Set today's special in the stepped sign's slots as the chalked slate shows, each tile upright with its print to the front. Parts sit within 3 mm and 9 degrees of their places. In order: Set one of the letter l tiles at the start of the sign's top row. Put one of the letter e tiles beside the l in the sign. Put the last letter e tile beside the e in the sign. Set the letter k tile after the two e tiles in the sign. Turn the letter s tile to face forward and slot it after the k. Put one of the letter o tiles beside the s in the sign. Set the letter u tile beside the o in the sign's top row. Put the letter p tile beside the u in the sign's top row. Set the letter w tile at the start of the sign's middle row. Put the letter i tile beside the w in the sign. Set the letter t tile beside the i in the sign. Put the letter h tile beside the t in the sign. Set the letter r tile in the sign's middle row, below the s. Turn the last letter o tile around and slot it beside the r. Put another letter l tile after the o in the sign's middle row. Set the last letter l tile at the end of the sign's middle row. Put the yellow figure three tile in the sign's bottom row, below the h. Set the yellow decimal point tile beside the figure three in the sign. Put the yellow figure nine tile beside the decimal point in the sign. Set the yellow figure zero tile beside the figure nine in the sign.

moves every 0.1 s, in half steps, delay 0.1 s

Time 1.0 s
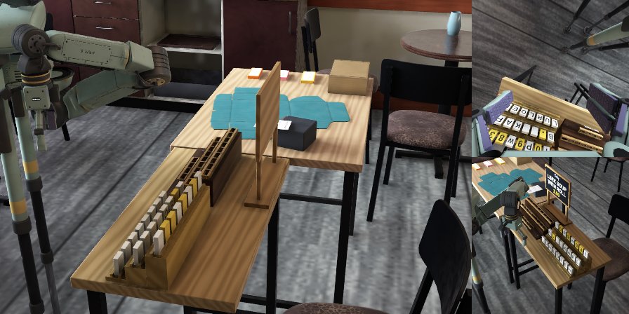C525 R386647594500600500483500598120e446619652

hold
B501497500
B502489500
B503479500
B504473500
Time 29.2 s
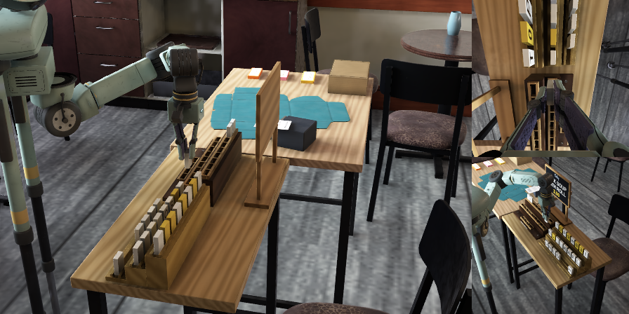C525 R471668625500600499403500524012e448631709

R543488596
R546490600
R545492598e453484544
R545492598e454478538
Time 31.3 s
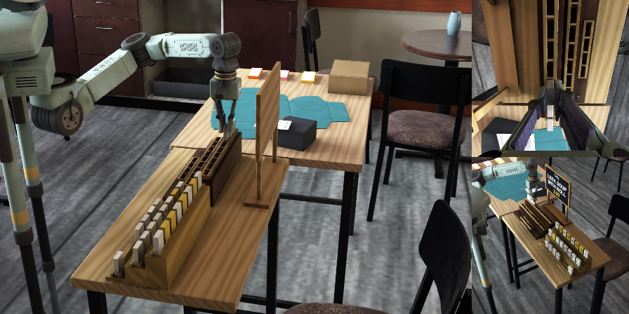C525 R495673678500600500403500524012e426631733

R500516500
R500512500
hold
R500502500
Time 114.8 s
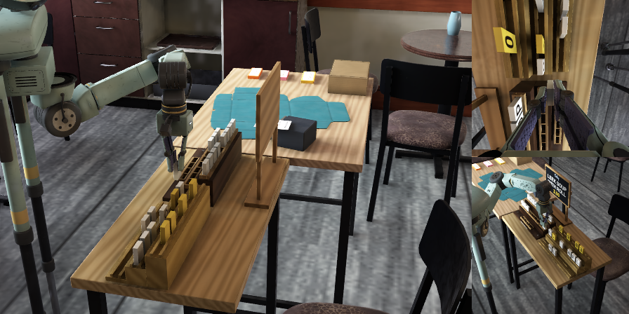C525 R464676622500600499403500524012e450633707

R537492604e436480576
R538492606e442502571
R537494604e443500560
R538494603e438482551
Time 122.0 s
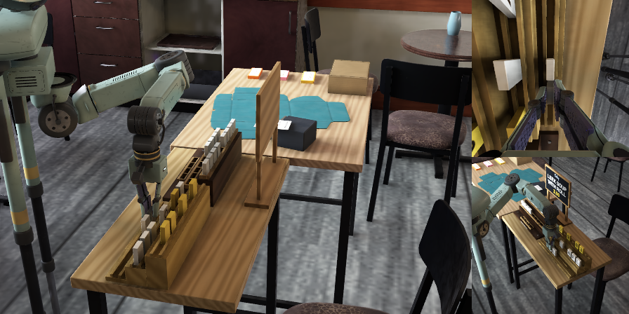C525 R448695591500600500403500524012e458630680

R500500500
hold
R500498500
R500490500
R501480502
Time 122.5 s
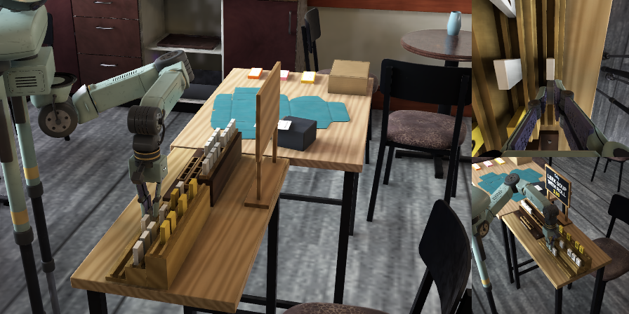C525 R448694591500600500403500524012e458630681

R502466506
R507454515
R519452539
R527458561
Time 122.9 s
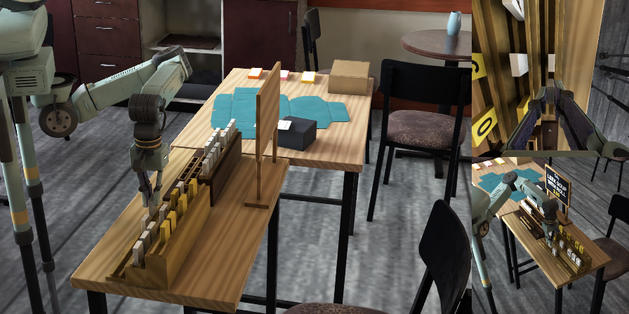C525 R449686593500600500403500524012e457627683

R534466579
R539474587
R544480594
R544484594
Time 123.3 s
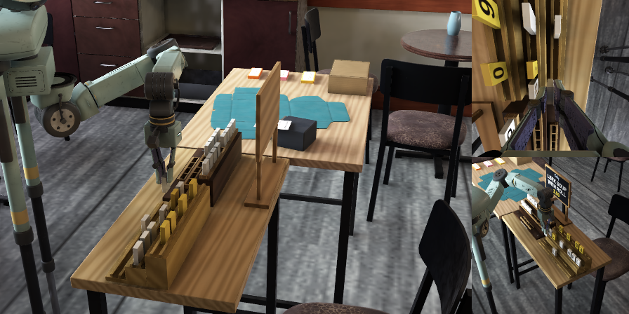C525 R457679611500600499403500524012e451626699

R542486595
R542486595
R545486595
R544488591
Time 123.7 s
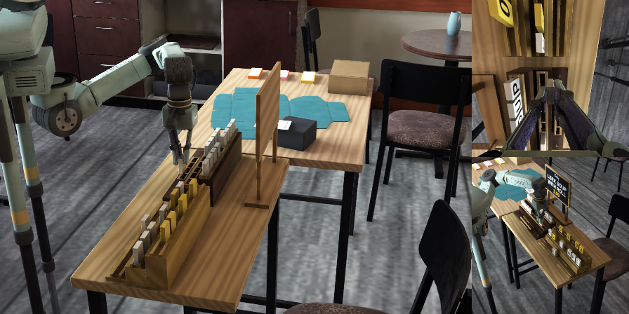C525 R467676632500600499403500524012e442630716

R541494588
R535502580
R528512562e469502531
R520524543e471488521
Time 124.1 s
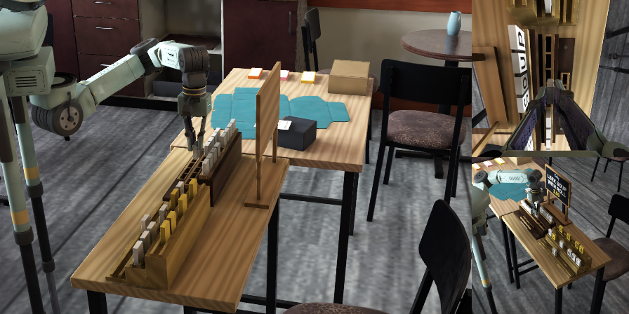C525 R475675651500600499403500524012e434633728

R511526522e483492511
R502524506e495500504
R502518499e501506502
R500512500
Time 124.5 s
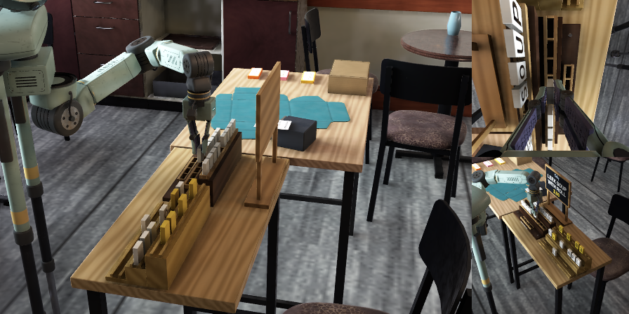C525 R477680655500600500403500524012e430633731

hold
R500502500
hold
hold
R499504498
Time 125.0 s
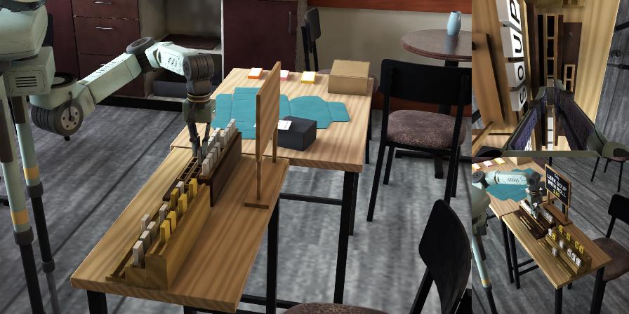C525 R477681655500600500403500524012e430634731

R499508498
R500514500
R500516500
R500516500
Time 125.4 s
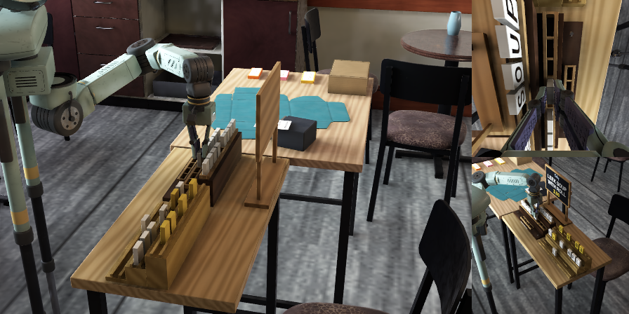C525 R477684655500600500403500524012e430634731

R500512500
R500508500
R500502500
hold
hold
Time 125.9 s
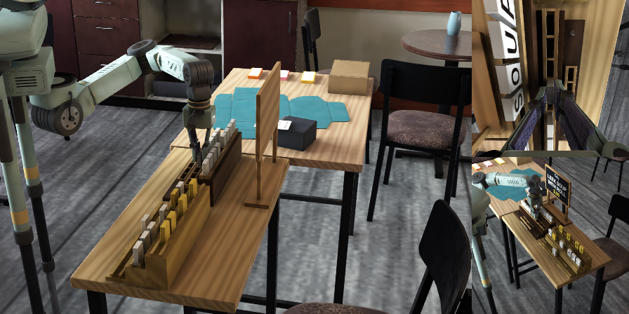C525 R477686655500600500403500524012e430636731

R500500500500500500507
hold
hold
hold
hold
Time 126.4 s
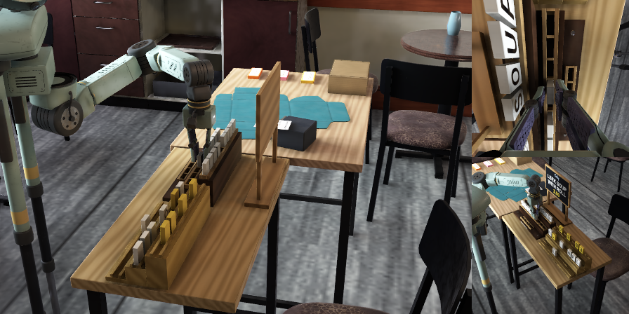C525 R477686655500600500403500524019e430636731

hold
R500490500
R499478498
R497466487
R493460469
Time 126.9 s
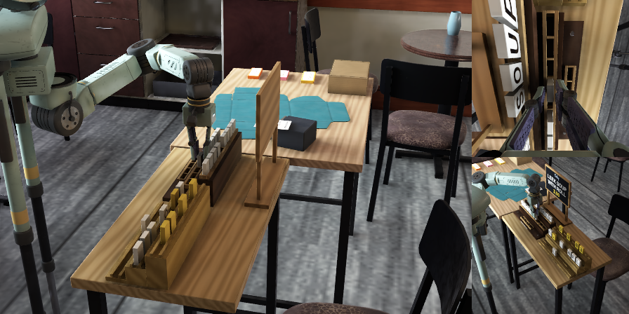C525 R477684655500600500403500524019e430634731

R487462443
R479472421
R475480404
R473486395
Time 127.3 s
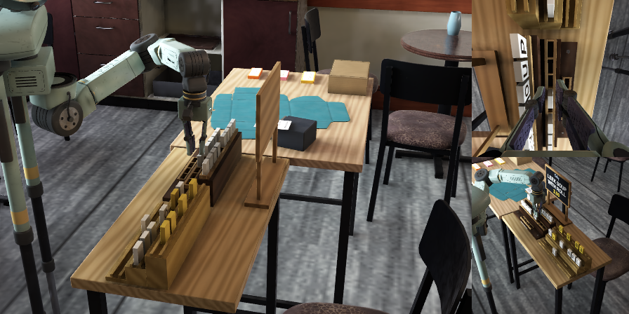C525 R475676646500600500403500524019e436629724

R473488392
R475490394
R473492392
R472492391e550510407
